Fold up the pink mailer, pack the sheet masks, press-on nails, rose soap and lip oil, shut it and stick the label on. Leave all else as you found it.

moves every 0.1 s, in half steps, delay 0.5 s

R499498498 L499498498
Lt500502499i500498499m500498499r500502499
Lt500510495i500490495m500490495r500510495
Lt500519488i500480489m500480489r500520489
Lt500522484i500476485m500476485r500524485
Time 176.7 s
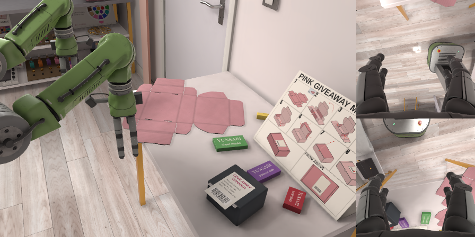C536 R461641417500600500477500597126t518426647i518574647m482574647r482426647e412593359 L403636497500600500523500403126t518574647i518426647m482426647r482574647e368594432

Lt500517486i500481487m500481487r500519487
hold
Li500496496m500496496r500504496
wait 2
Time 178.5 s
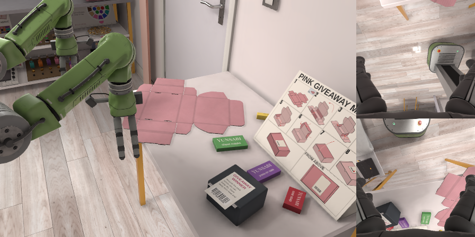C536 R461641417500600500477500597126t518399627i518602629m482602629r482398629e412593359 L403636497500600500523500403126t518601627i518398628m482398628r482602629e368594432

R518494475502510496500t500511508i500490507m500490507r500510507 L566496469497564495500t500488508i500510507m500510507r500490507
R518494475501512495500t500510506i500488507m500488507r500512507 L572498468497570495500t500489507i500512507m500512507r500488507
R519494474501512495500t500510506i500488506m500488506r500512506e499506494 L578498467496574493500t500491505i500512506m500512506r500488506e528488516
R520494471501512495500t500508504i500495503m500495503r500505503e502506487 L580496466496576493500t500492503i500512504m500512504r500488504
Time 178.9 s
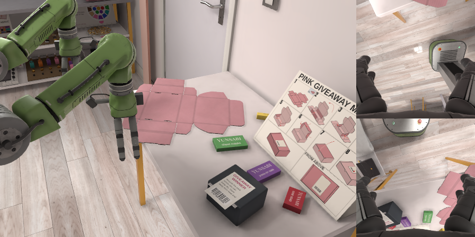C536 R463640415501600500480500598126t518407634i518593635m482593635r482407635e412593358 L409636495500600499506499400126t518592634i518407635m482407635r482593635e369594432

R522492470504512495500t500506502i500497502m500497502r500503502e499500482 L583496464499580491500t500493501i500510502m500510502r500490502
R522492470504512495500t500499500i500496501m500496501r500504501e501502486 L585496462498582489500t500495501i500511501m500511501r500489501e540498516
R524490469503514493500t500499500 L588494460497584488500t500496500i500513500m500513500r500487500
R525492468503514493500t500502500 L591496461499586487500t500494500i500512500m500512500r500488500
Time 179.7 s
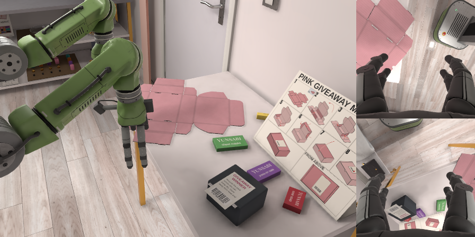C536 R472637404509600504497496600126t518426646i518572647m482572647r482428647e412595352 L443635481504600492413500451117t518569647i518436647m482436647r482564647e381593438

R524492469504512495500 L591496461503586482500t500491500i500512500m500512500r500488500
R522492470504514495500 L588496463503582482500t500491500i500511500m500511500r500489500
R522492470504514495500 L586496464502580480500t500490500i500505500m500505500r500495500
R522492470504512495500 L584496465502578480500t500490500i500504500m500504500r500496500
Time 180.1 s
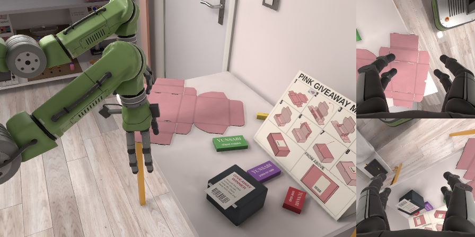C536 R478636398514599505507494600123t518430647i518569648m482569648r482431648e412597348 L463635472507599488402508516091t518557647i518451647m482451647r482549647e393593442

R520492471504512495500 L581494467505576481500t500490500i500502500m500502500r500498500
R519492474504512495500 L576496468505572481500t500498499i500506499m500506499r500494499
R519492474504510495500 L573496470505568481500t500489498i500518496m500518496r500482496
R516494476502510496500 L568496473505562481500t500499500i500501500m500501500r500499500
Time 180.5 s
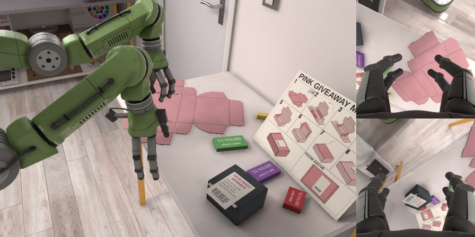C536 R484634391518598507517490598126t518429647i518571646m482571646r482429646e412598346 L484634464509598483433518572066t518546647i518465647m482465647r482535647e407591444

R514494477502510496500 L560496475505556481500t500491499i500506499m500506499r500494499
R514494480502508496500 L554496477504552484500t500501501i500490502m500490502r500510502
R508496486502506496500 L537496484504536488500
R503498493502502499500 L514498496503514493500
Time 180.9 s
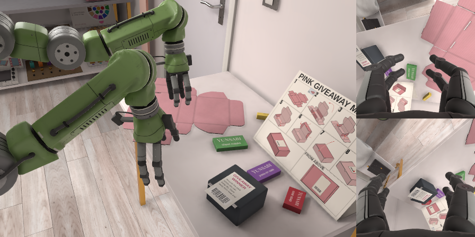C536 R489633386522597509525486596126t518429647i518571646m482571646r482429646e412599344 L502634456511597480485522596052t518537646i518469646m482469646r482530646e421587444

Li500497500m500497500r500503500
L497498502
hold
hold
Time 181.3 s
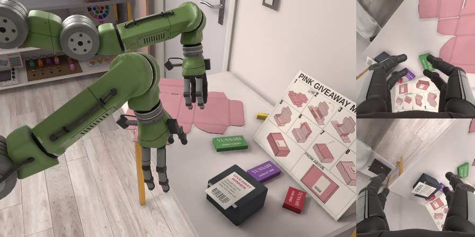C536 R492632381525596509531483594126t518429647i518571646m482571646r482429646e413599342 L515634451513596477528519594043t518531646i518472646m482472646r482528646e431579444

hold
R497498499 L496498498
hold
hold
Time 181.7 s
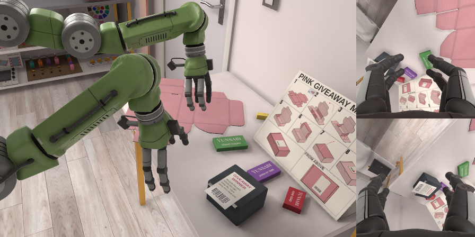C536 R492632381525596510531483593126t518429647i518571646m482571646r482429646e413600342 L516634451514596477531518593050t518533647i518467647m482467647r482533647e433578444

hold
B502503501
B507511505
B513521510
B520531514
B526540518
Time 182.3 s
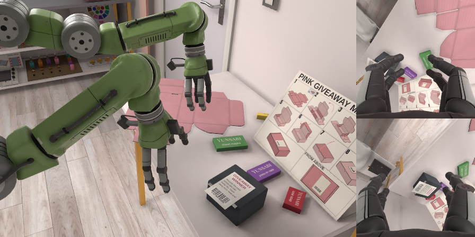C536 R492632381525596510531483593126t518429647i518571646m482571646r482429646e413599342 L516634450514596477531517593050t518533647i518467647m482467647r482533647e433578444

B530547521
B532552523
B533554524
B533554525
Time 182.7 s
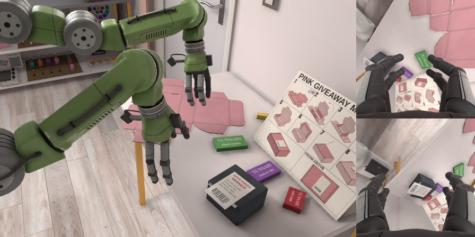C536 R494632389525596511529482594126t518429647i518571646m482571646r482429646e415599348 L516633459514597478529517594050t518533647i518467647m482467647r482533647e433578450

B532552524
B530548522
B526542519
B521533516
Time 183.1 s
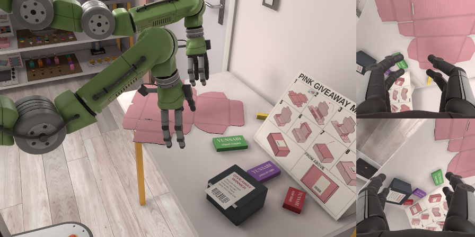C536 R501632424524596512523483596126t518429647i518571646m482571646r482429646e424599374 L518634495515596479523518596050t518533647i518467647m482467647r482533647e436578477

B516524511
B510514506
hold
hold
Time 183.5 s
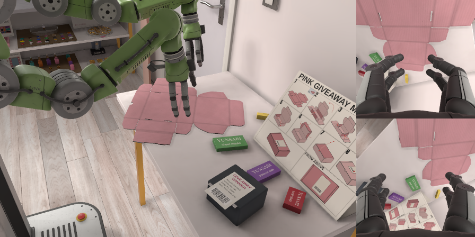C536 R504632459523596513516483597126t518429647i518571646m482571646r482429646e431599404 L517634531517596480516518597050t518533647i518467647m482467647r482533647e436578507

hold
hold
hold
hold
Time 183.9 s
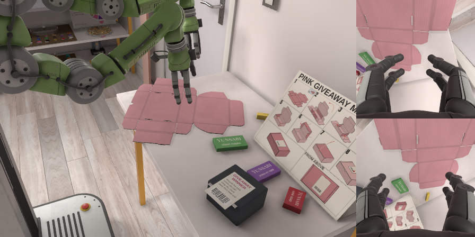C536 R506632473523596513514483598126t518429647i518571646m482571646r482429646e434600419 L516634546518596480513518597050t518533647i518467647m482467647r482533647e435578523

hold
hold
hold
hold
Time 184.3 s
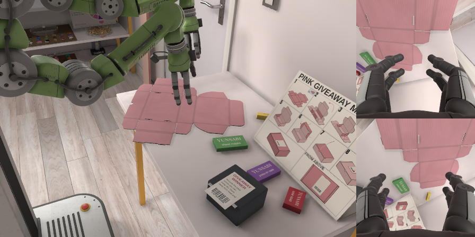C536 R505632472523596514514483598126t518429647i518571646m482571646r482429646e434599419 L516633544518596481513517598050t518533647i518467647m482467647r482533647e435578523

R499502498 L497500499
R500512500e504512502 L497512499e503510501
R500528500e504530502 L497528499e503526501
R499542498e501542502 L499542498e503538501
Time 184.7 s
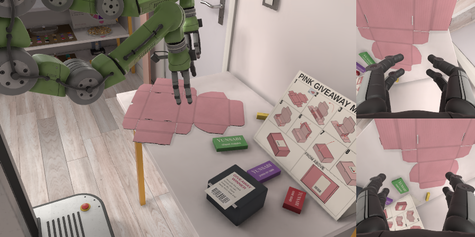C536 R506632473523596514514483598126t518429647i518571646m482571646r482429646e435599419 L516634545518596480513518598050t518533647i518467647m482467647r482533647e435578523

R499550498e500546500 L499550498e503542501
R497550499e500546500 L498550497e503542501
R497544499e501544502 L496544498e503542501
R498540497e503544501 L496538498e503540501
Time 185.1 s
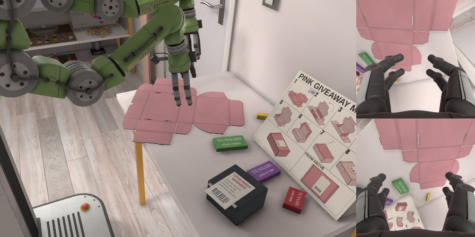C536 R506634472523596514514483598126t518429647i518571646m482571646r482429646e435600419 L516636545518596480513517598050t518533647i518467647m482467647r482533647e435579523

R498536497e504542502 L497536499e503538501
R499526498e505534504 L499526498e504534502
hold
hold
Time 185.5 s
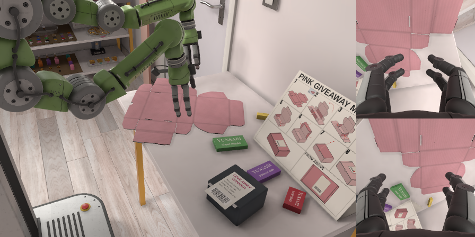C536 R506645472523596514514483598126t518429647i518571646m482571646r482429646e434610419 L516647545518596480513518598050t518533647i518467647m482467647r482533647e435589523

hold
hold
hold
R496534505 L495532503
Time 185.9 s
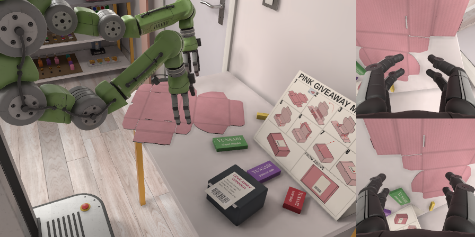C536 R506652472523596514514483598126t518429647i518571646m482571646r482429646e434619419 L516654545518596480513518598050t518533647i518467647m482467647r482533647e435598523

R494568509 L491566508
R492580510 L489578509
R494572509 L489570509
R493556504 L490554506
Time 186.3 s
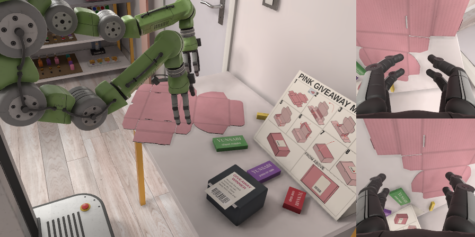C536 R506652472523596514514483598126t518429647i518571646m482571646r482429646e435619419 L516654545518596480513518598050t518533647i518467647m482467647r482533647e435598523

R493536500 L494534501
R496516498 L495516499
hold
Lt500503501
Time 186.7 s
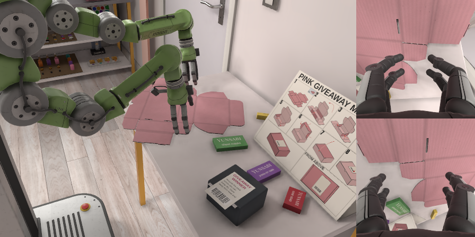C536 R505666474522597514514483598126t518429647i518571646m482571646r482429646e433624418 L515667547517596480514518597050t518533647i518467647m482467647r482533647e435600524

hold
R496510498 L494512494t501504501
R487508498t501500500 L484510486497500499500t501505501
R480504498t502500500 L473506479
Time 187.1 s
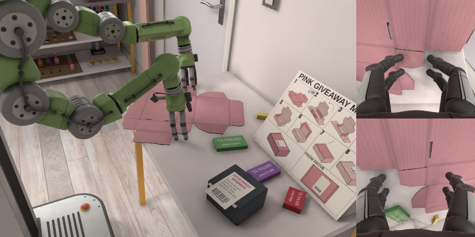C536 R504671475523596513513483598126t518429647i518571646m482571646r482429646e432626418 L514672548518596481514517598048t518531646i518467647m482467647r482533647e435600524

R483504492504494500500 L462508476497494502500t501504501
R492504484504488500500 L455508476497488502500
R499504475503486498500 L453508477496484500500t501501501
R502506473503484498500 L455508476496482500500
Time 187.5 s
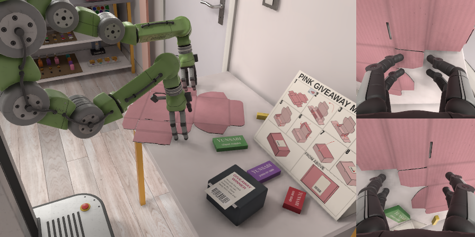C536 R504671475523597512513484598126t517429646i518571646m482571646r482429646e432626419 L514672548518597482514516598049t518531646i518467647m482467647r482533647e435601524

R503506475503482501500t500497500 L454508474497482502500t500499501
R505506474503480501500 L453510472497482502500
R504506476502480499500 L451510474497480502500t500498500
R503508477502480499500t499497499 L450510472497478502500
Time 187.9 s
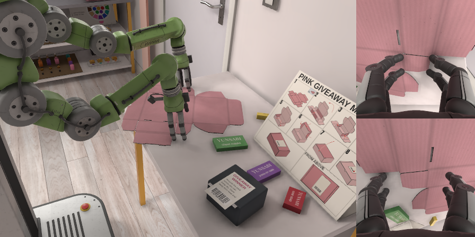C536 R502671473522597514508484598124t519431647i518571646m482571646r482429646e430627417 L507672544520597483508516598053t518536647i518467647m482467647r482533647e427611520

R504506479502478499500 L447510471497478502500
R503506482503478501500 L448508473496480500500t501499500
R504506484504478500500 L448508473496480500500
R502506485503478498500t499499500 L450508472497478502500
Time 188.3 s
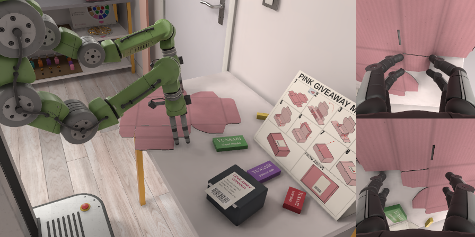C536 R502671469519597518494483598125t520430647i518571646m482571646r482429646e429627414 L498672539522596486495516599052t518535647i518467647m482467647r482533647e417620514

R500506488502478499500t499500500 L451508474497478502500t501501501
R501506490503480501500 L452508475498480501500
R500506493503480501500t499501500 L453508477498482501500t501502501
R499504494503482501500 L456508478497482502500
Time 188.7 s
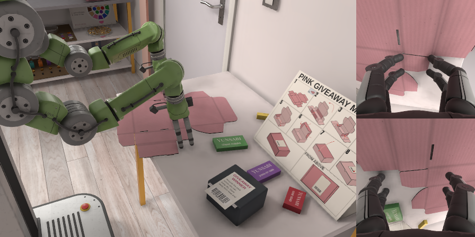C536 R503671465516597520480483596126t519428646i518571646m482571646r482429646e429627412 L488672534525596489480516597050t518532646i518467647m482467647r482533647e406626508

R498504497503482501500 L460508480497484502500t501503501
R499500498503484501500t499501501 L465504484498486501500t501504501
R505480501t499502501 L480480498e488504496
R510460505 L497456511497496499500e512496509
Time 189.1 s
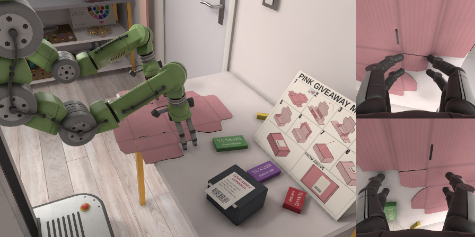C536 R503671463514597522465484592126t519427646i518571646m482571646r482429646e429626412 L478672529526596493465516592048t518531647i518467647m482467647r482533647e395630503

R508466505502498499500t500501500 L503462512t500500499
R503486501t501500500 L500484504t499499499
hold
hold
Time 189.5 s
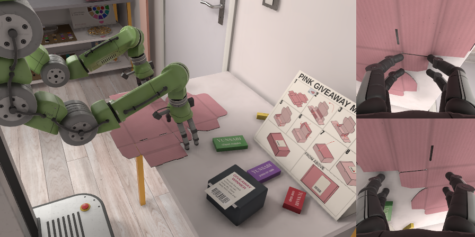C536 R503671463511597523455484588126t518428646i518571646m482571646r482429646e430626411 L470672526526597495455516588050t519533647i518467647m482467647r482533647e387632498

hold
R500500500 L500500500 B499500500
R504498502 L504498502 B498500501
R507498503 L508498502 B496499501
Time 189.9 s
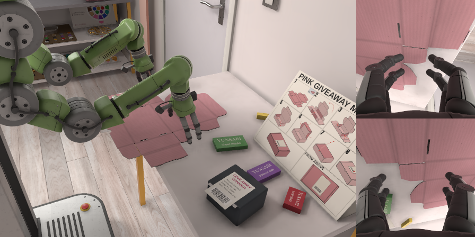C536 R505665464511596524454483587126t518429647i518571646m482571646r482429646e432624412 L471666528526596495454517587051t519534647i518467647m482467647r482533647e389631500

R508498502 L511498503 B494499502
R513500502500502500500 L514498503500502500500 B492499502
R515498502 L518498506 B490499502
R518498506 L521500508 B489498503
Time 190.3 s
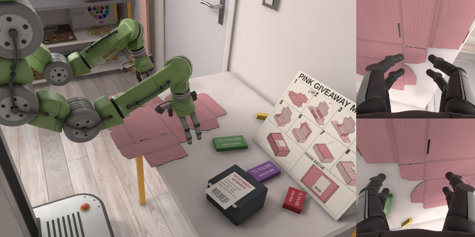C536 R505665464511596525454483587126t518429647i518571646m482571646r482429646e432624412 L471666528526596494454517587051t518534647i518467647m482467647r482533647e389631500

R520498506502502499500 L523500507 B488498504
R523498507 L526498508502502499500 B487498504
R525498506 L529498508 B486498503
R525498506500502500500 L529498508500502500500 B485498504
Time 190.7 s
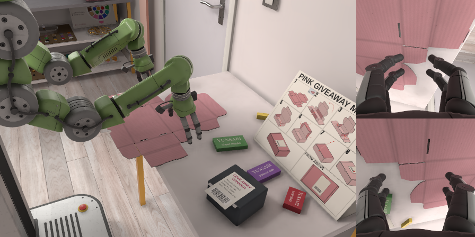C536 R505665464510596524455483587126t518429647i518571646m482571646r482429646e432623413 L471666528526596494455518587051t518534647i518467647m482467647r482533647e389630500

R526500508 L530496510 B485498504
R527498509 L531496512 B484497504
R529498508499502498500 L532498511502502499500 B484497504
R527498507 L533500508 B484498505
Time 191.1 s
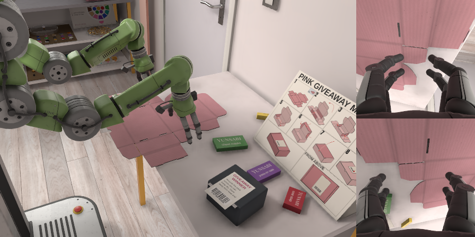C536 R505665464510596525454482587126t518429647i518571646m482571646r482429646e432622412 L471666528526596495454517587051t518534647i518467647m482467647r482533647e389629499

R527498507502502499500 L531498509 B484498504
R526498508502502499500 L530498510499502498500 B485498504
R523498507 L529496508 B486498504
R523500507500502500500 L527498509500502500500 B486498504
